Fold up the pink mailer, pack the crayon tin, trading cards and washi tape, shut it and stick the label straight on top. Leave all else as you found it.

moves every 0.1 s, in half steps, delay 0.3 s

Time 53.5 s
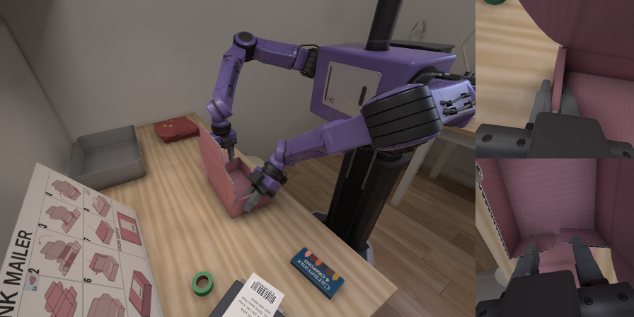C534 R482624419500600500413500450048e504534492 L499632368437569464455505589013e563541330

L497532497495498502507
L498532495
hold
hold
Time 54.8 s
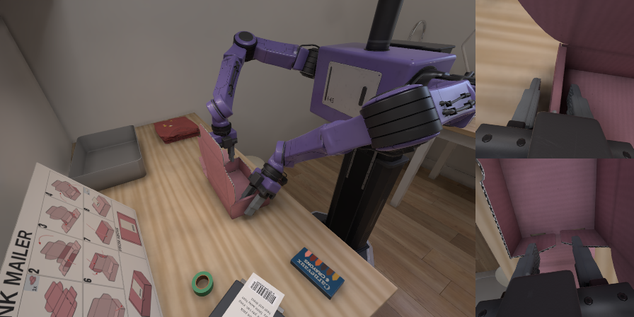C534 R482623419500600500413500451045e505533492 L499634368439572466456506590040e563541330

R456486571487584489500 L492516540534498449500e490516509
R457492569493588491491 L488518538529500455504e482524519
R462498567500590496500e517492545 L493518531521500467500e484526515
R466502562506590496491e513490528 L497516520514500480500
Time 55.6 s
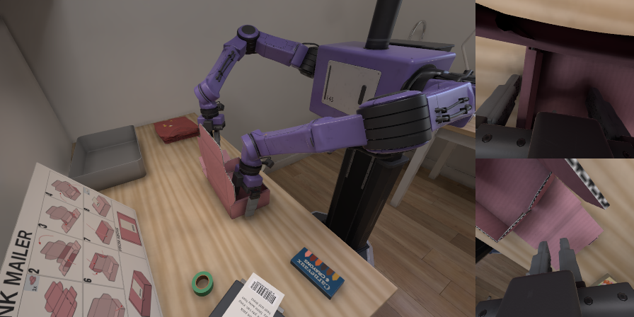C534 R472617437503599490403506525016e509529509 L497637376480597489455500589094e562544330

R473524556511580500500
R476542547509570499500e496502492 L501510498
R482562532506548500500e488520487
R489572517504528500500
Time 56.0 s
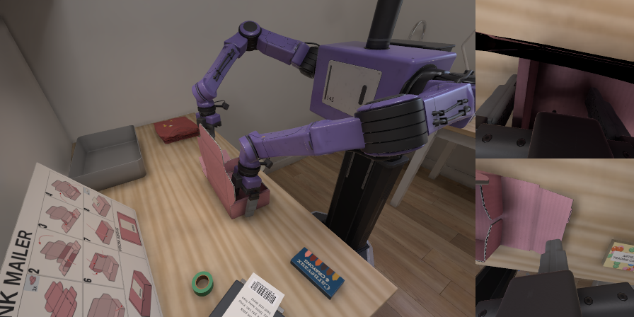C534 R467618447501600496428503569000e511525509 L497638376481598491455500589093e562545331

R495556507
R499532502
hold
hold
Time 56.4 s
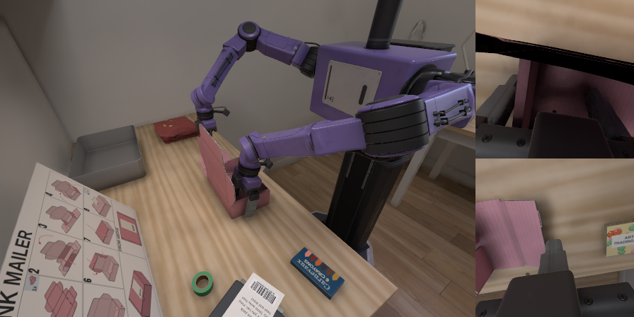C534 R464626453500600500454500589000e509527507 L497638376481598491454499589093e562545331

hold
hold
Re501508509
Re500528523
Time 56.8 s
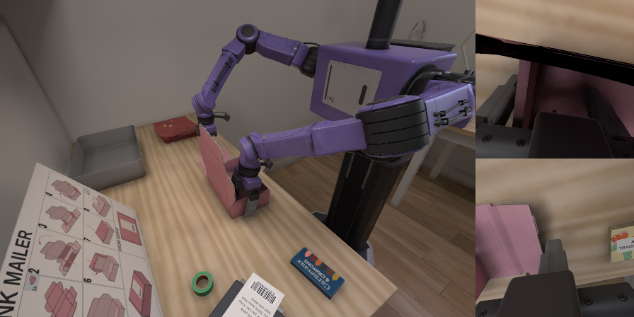C534 R464630453500600500455500589000e509529506 L497638376481598492454499589093e562545330

Re500544534
Re501556539
Re501560537
Re504560536
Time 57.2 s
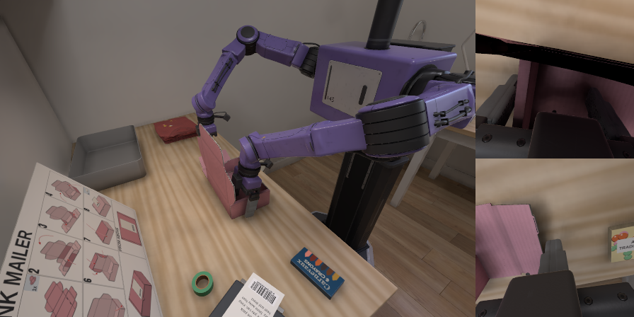C534 R464630453500600500455500589000e509530508 L497638376481598492454499589094e562545330

hold
Re503530516
hold
hold
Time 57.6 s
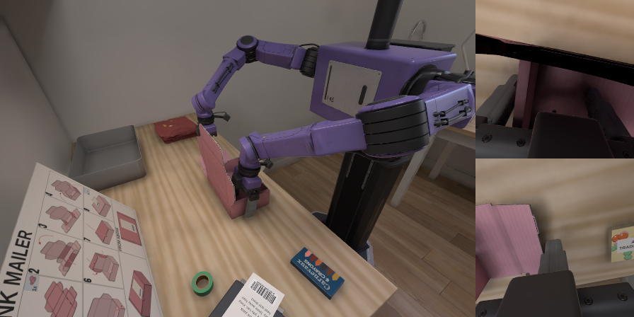C534 R464630453500600500455500589000e509539514 L497638376481598492455499589094e562545330

hold
hold
R498528499
R501552498
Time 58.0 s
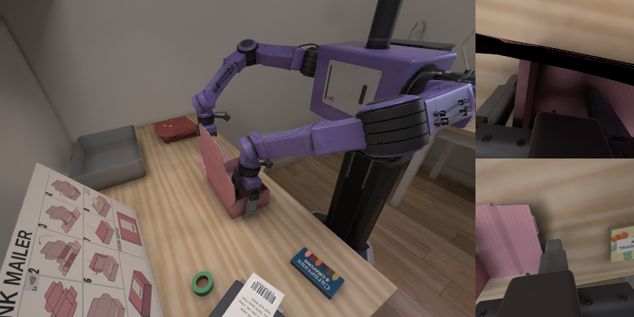C534 R464630453500600500455500589000e509543516 L497638376481598492455499589094e562545331

R502556494
R507540488498500499500
R509516482494500498500
R510500480489500496500
R512484474482500491500
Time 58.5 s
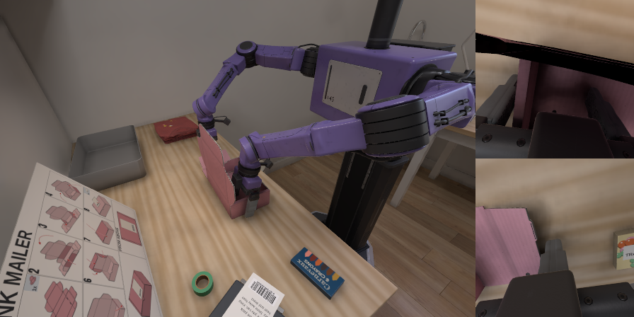C534 R464636453500600500455500589000e508545514 L497638376481598492454499589093e562545330

R512474473476500489510
R511464466472502490507
R510458457469502493500
R507450452464502493508
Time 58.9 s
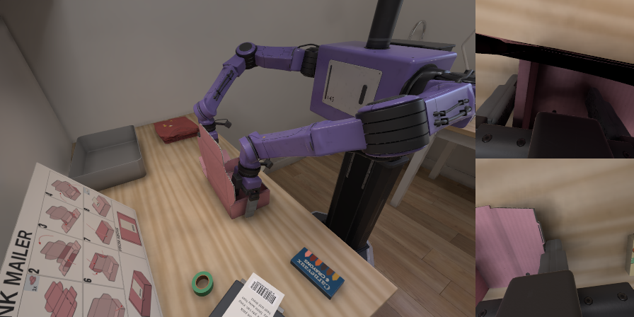C534 R465637450502600495455505589000e508546514 L497638376481598492454499589093e562545331

R504444448458504493524e516510532
R505450446450504490500e517524534
R507458441442506485519
R513474437437506481500
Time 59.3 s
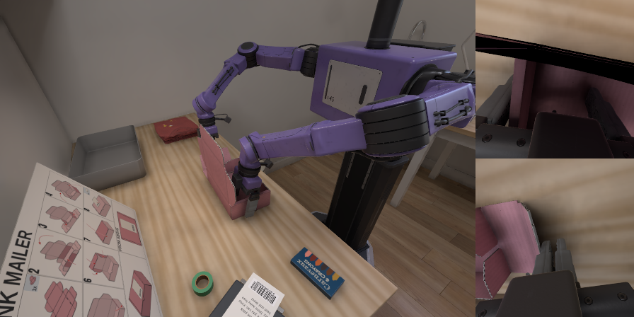C534 R467630444507597479456522587011e510545518 L497638376481598492455499589093e562545331

R518486434437506479510
R523496432443506481500
R526502431456508486500
R527504433482510502500
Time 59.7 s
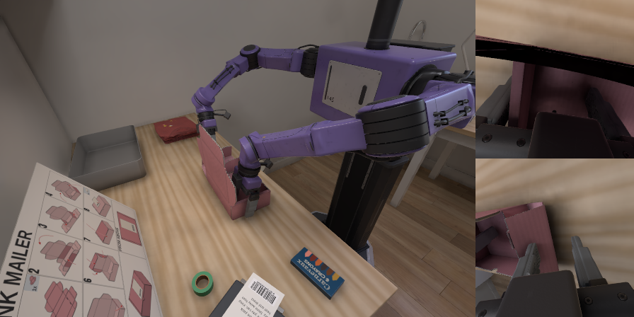C534 R469623435513586451461550577046e513550523 L497638376481598491454499589093e562545330

R525504439506514517500
R518502458514512520500
R508500478510508514497
R502502494504502506500
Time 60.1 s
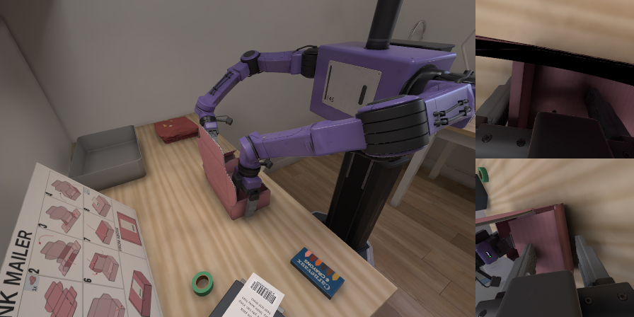C534 R473622424516569430469571563056e513555524 L497638376481598491454499589093e562545330

hold
hold
hold
hold
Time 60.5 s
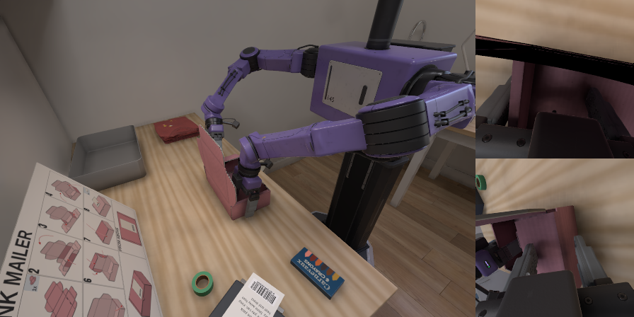C534 R475622419506574433466565568053e512551522 L497638376481598492454499589094e562545330

hold
R507508477521504523500
R512512456539510544496e469398422
R510518455546514560500e466360385
R501526475543514563500e475380384
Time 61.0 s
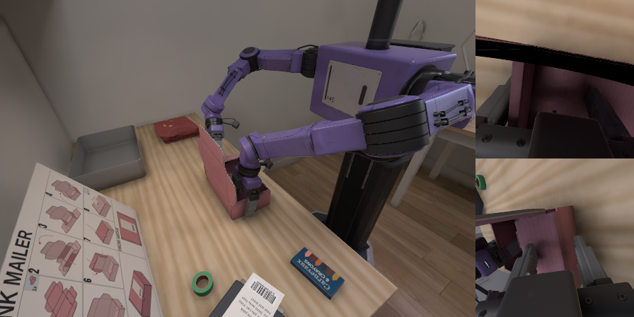C534 R475622419506574433466565568053e512551522 L497638376481598492454499589094e562545330

R494536493538512563495e482432399
R492542499537510567500e480486411
R490540498532508568500e478522417
R487526500519506563500
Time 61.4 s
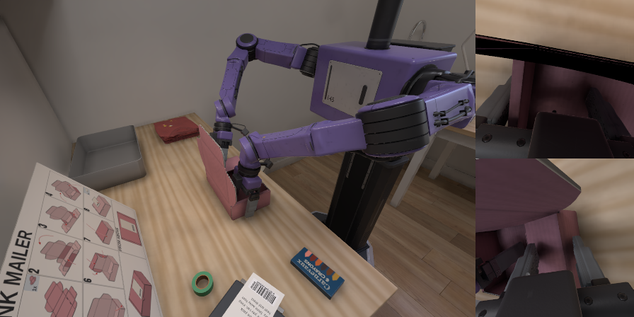C534 R477624413485584449458542581049e508535508 L497638376481598491454499589094e562545331

R485512505508504552486 L500510500
R482504513502502546500
R486504514502500535490
R486506514502500522490
